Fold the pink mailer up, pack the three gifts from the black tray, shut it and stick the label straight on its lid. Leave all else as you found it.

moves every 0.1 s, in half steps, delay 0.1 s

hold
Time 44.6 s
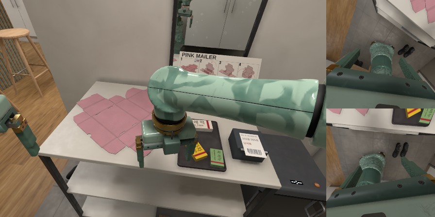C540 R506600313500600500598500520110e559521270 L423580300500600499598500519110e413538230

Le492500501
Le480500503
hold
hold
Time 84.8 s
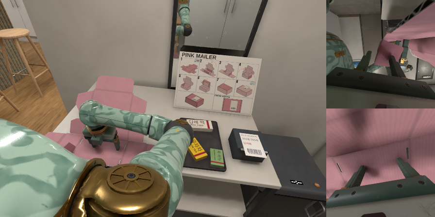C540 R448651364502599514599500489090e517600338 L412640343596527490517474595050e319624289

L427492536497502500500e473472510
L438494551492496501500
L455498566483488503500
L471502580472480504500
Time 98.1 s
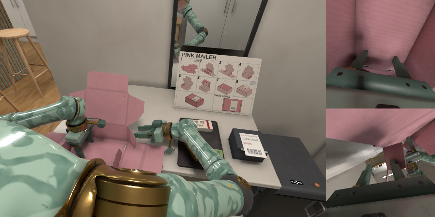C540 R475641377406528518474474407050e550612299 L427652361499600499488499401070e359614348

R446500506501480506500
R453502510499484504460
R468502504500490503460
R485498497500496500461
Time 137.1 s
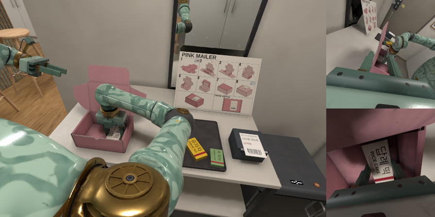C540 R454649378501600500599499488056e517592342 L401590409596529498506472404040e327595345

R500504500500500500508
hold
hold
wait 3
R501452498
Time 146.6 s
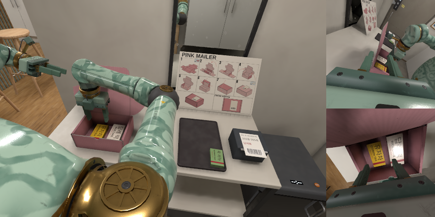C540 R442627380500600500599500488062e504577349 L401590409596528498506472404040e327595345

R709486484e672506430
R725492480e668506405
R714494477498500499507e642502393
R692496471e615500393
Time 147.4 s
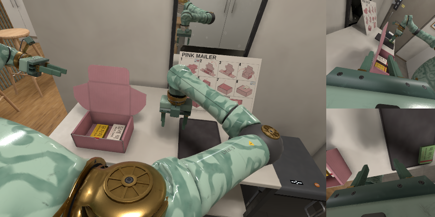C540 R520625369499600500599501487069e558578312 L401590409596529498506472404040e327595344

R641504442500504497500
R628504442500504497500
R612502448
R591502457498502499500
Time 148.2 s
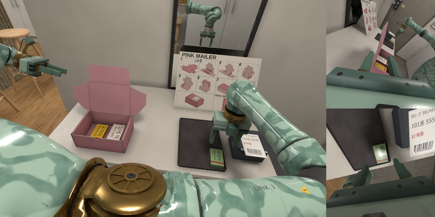C540 R561626352499600500599500484069e570572280 L401590409596529498506472404040e327595345

hold
hold
R500524497
R501548498
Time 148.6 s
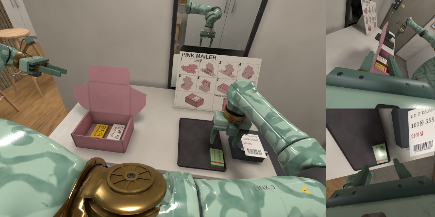C540 R561626352500600500599500484069e570571280 L401590409596529498506472404040e327595345

R501562498
R500562500
R498552499
R501540498
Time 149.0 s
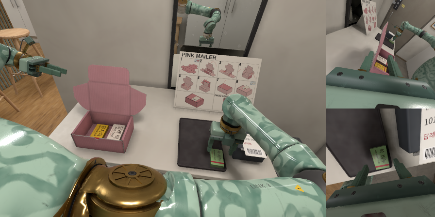C540 R561639352500600499599500484069e569574281 L401590409596529498506472404040e327595345

R501532498
R500526500
R498520499
R498516499
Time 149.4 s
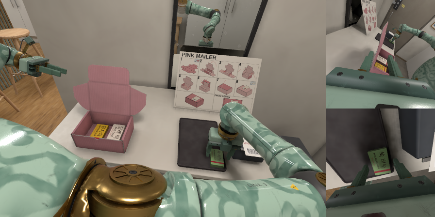C540 R561646352500600500599500484069e569576281 L401590409596529498506472404040e327595345

R501512498
R500506500
R500502500
hold
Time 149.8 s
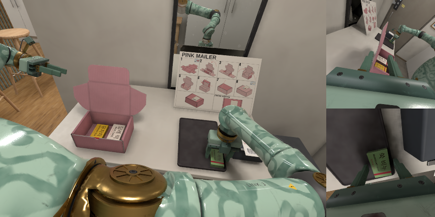C540 R561649352500600500599500484069e569577282 L401590409596529498506472404040e327595345

hold
R500498497500500500475
hold
hold
R500500500
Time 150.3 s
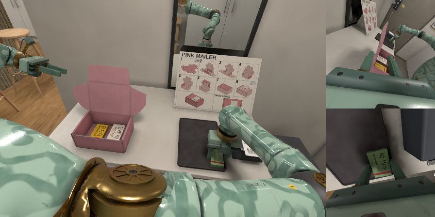C540 R561649352500600500599500484049e569577282 L401590409596529498506472404040e327595345

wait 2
R493480503
R485460504
R478446504
R468446504
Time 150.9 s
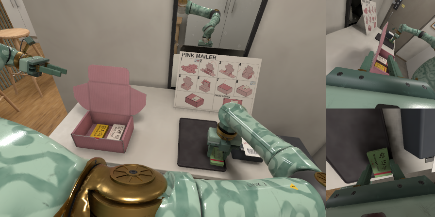C540 R560645352500600500599500484049e569576282 L402590409596529498506472404040e327595345

R451450506
R430454508
R403458511500498500500
R381460515
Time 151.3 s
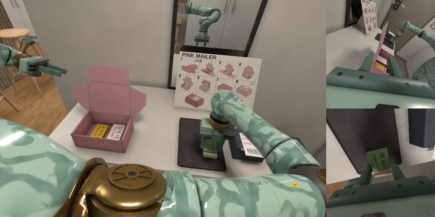C540 R549634354500600500599500484049e569575284 L402590409596529498506472404040e327595345

R362464516
R351468518499498502500
R347476517499496502500
R345484519
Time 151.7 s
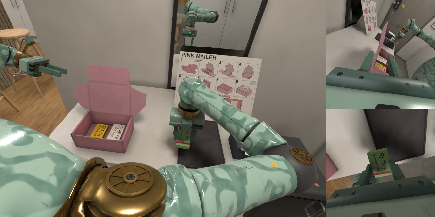C540 R521626357500600500599500485049e564578300 L401590409596529498506472404040e327595345

R341492525500498500500
R334498535
R323504547
R314506555
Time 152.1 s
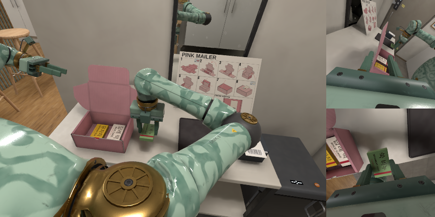C540 R487625363501600500599499486049e548578325 L402590409596529498506472404040e327595345

R318506561e340506594
R332506558503498502500e342512568
R360506549e363510542
R393504539
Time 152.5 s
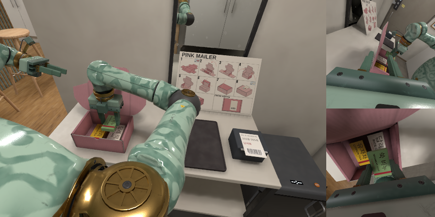C540 R450626375501600499599498487049e515578346 L401590409596529498506472404040e327595345

R440502521
hold
R500500503500500503500
hold
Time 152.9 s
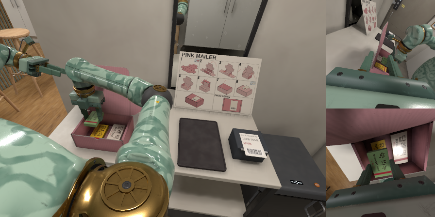C540 R435627380501600500599499487049e500578349 L401590409596529498506472404040e327595345

hold
R501500498
hold
R501510498
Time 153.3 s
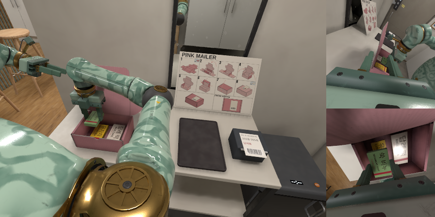C540 R435627380500600500599500487049e500578349 L401590409596529498506472404040e327595345

R500528500
R500544500
R500552500
R501550498
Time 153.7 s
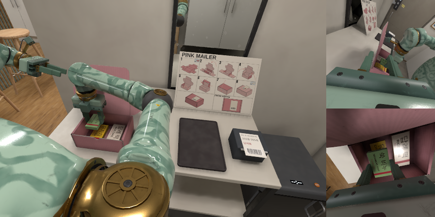C540 R435632380500600500599500487049e500582348 L401590409596529498506472404040e327595345

R501544498
R500536500
R498526499
R500516497
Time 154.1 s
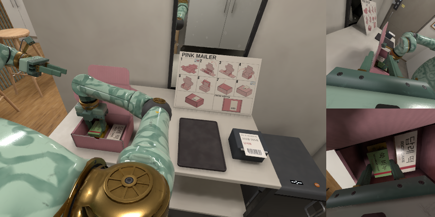C540 R435642380500600500599500487049e499588347 L401590409596529498506472404040e327595345

R501510498
R501506498500500500510
R500502500500500500509
hold
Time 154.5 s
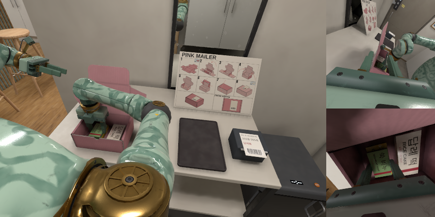C540 R435645380500600500599500487057e499590346 L401590409596529498506472404040e327595345

hold
hold
hold
R501464498e502486504
R501430498
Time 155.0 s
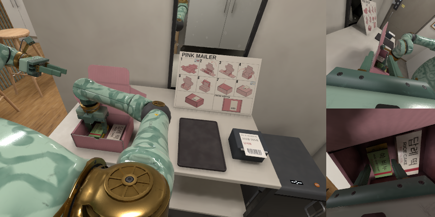C540 R435645380500600500599500487058e499590346 L401590409596529498506472404040e327595345

R501416498
R514420495499500502512
R564438487501496508500
R620454478503488520500e646504462
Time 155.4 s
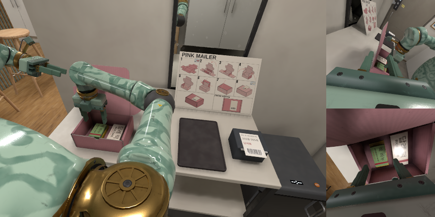C540 R437628380499600500599501488070e501581348 L401590409596528498506472404040e327595345

R666466469505482534500e689536420
R678472469508478540500e689548383 L506498499
R654474478520470537500e650546374 L512498504499504494500
R617476491531464532500e603542385 L526498509498508489500
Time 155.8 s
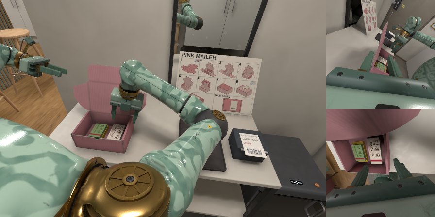C540 R471621374474596505597526503070e537586333 L402590409596528498506472404040e327595345

R594480507539458531500 L544498517500512483500e562522530
R584482517544454532500 L560498519500516480500e587530536
R577482526549452535500 L568500515499514482500e590526533
R565480533550452536500 L571498507499510484500e580520523
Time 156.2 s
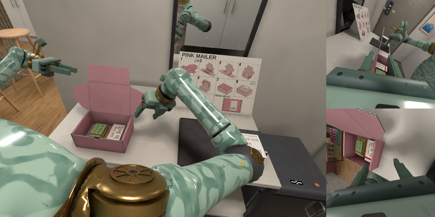C540 R490616376448583519581541542070e554594311 L412590413598516488493471405040e339599351

R547480537550452536500 L574498500e568520512
R532482541550456536500 L575500492
R512482551559466535500 L566500491
R495480558567478537500 L553498492500500500460
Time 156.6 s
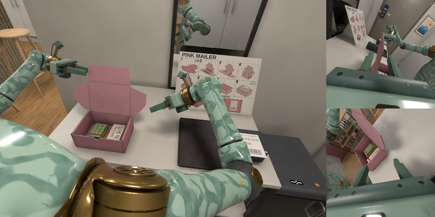C540 R499612385421557523549536579070e554603304 L428590413598511484488471405040e354603354

R482478566570484536500 L529498494
R478480571569488535500
R476482564559490531500
R479486549545492523500
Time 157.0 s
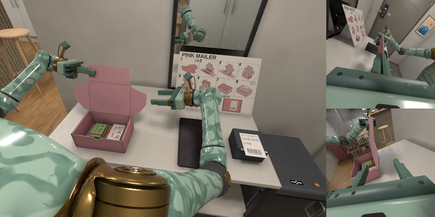C540 R496608399407520531532503595070e540615311 L434590412598511484488471405002e358604355

R487492528525496513500
R496496509509500504500
hold
hold
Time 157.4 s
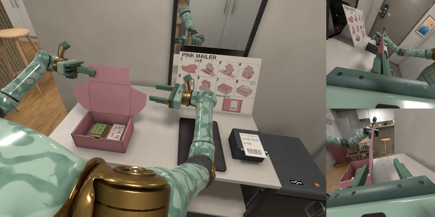C540 R494606404405507530530490595070e532616318 L434590412598511485488471405002e358604355

R498500499 L496498478515500496500
L493494455531500495500
L490494439539500494500
R497498500 L490498436539502494500
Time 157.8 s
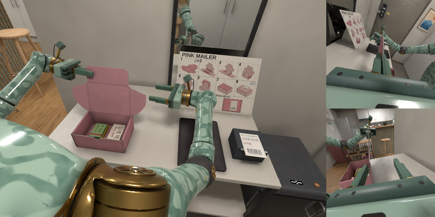C540 R494606403405507531530490595070e532617317 L433588406598511487489485402002e355608352

R484500501 L491500441536502494500
R467500501 L491502454528502496500
R457500498 L493502473515502496500
R457498494
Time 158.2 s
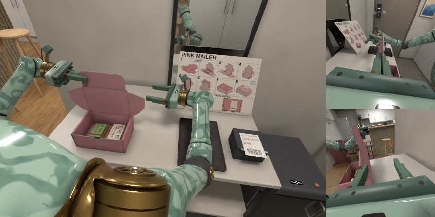C540 R489607404405507531530490595070e530618317 L431588395599511490489509401002e350616344

R471502479500498500500
R483504463 L501502498500502500500
R488504449500496500500
R482504443500492500500
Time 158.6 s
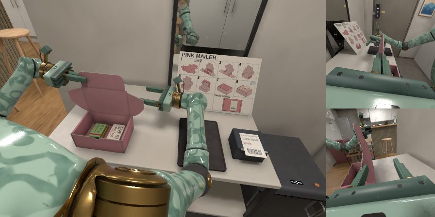C540 R484607398405507530529490595070e529622314 L431588395599511488487510401002e350616343

R467506447500486500500
R453504456500482497500
R440506477500484497500 L498500503
R435506495501486498500e466508520
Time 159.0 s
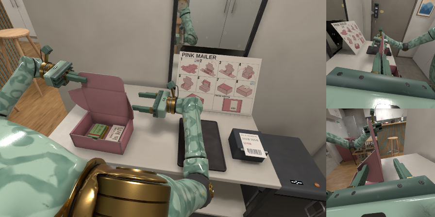C540 R476608388403508521520490597070e530625308 L431588394598511487486510402002e350616344

R439504510501488498500
R449500520501492498460
R465500517500496500460
R480498510500498500460
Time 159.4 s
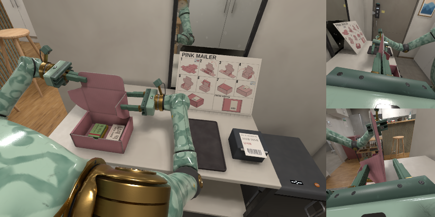C540 R464609391401509514513489599051e523625314 L431588395599511489488510401002e350616344

R491498506500500500464
R493498503
R494498501
hold
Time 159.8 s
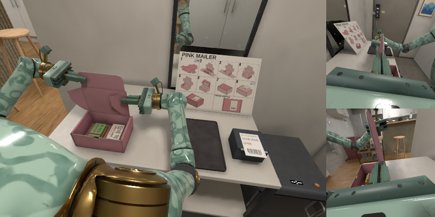C540 R462609392401509513512490599005e521625316 L431588395599511489488510401002e350616343

hold
hold
L504500498500500500522
hold
hold
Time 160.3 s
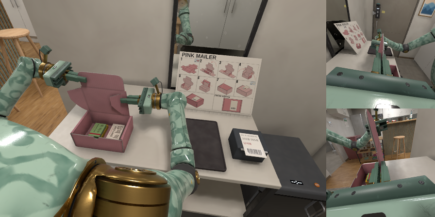C540 R462609392401509513512490599005e521625316 L431588395599511489488510401010e350616343

hold
L483498500
L454498506
L427500512
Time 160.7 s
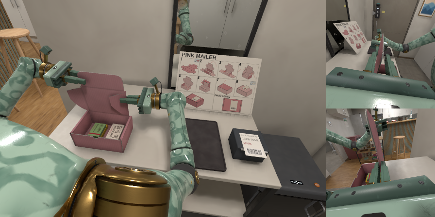C540 R462609392401509513512490599005e521625316 L430588395599511489488510401024e349616343

L414500517
L419504523500502503476
L439514533501500506500
L463530535501500508500
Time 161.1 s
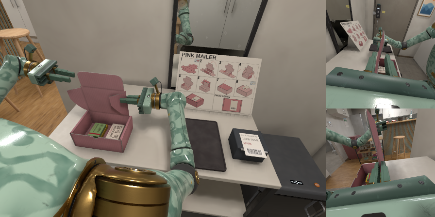C540 R462609392401509513512490599005e521625316 L413588399599512489488510401010e340613342

L477544535500500510500
L490558525500500507500
L501576508
L508572489
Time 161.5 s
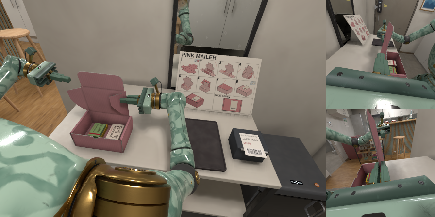C540 R462609392401509513512490599005e521625316 L408597406598517489487510401000e341610344

L507542473
L503520458
L503510445
L512508439
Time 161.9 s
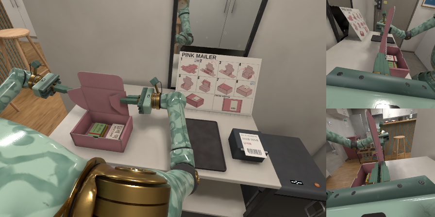C540 R462609392401509513512490599005e521625316 L409608401598517489487510401000e340617338

L526506437500500500500
L538504448
L543502462
L541502478
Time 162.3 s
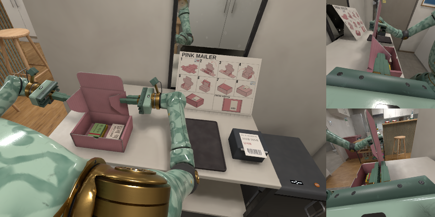C540 R462609392401509512511489599005e521625316 L414610389598518490488510401000e338623330

L535500489
R500500497503504500500 L525500493504500501500
R499500492511504498500 L511504491510500500500
R497502483520502497500 L502510484520502497500
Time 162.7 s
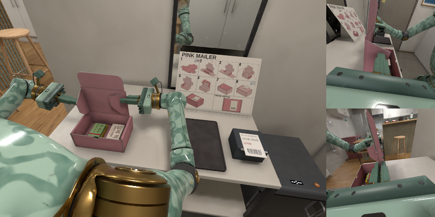C540 R462609392401509513512489599005e521625316 L421610387598518490488511401000e341625329

R495504476530502497500 L499514477528502496500
R493510468541502495500 L497524470541500495500e517536453
R493516458555502493500 L493534465555500493500
R492520457557500492500 L492540467557500492500
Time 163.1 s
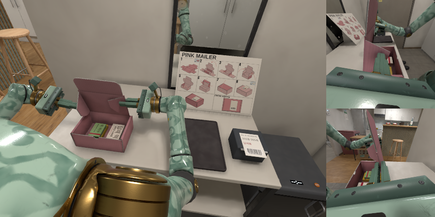C540 R462610387401508515512468594005e520629310 L421614382598517493488531406000e342630323

R491522464551500495500 L493538473552500493500
R493520473541500495500 L496532482541500495500
R495516479532500496500 L497526488532502496500
R495512486521500498500 L499516492521502498500
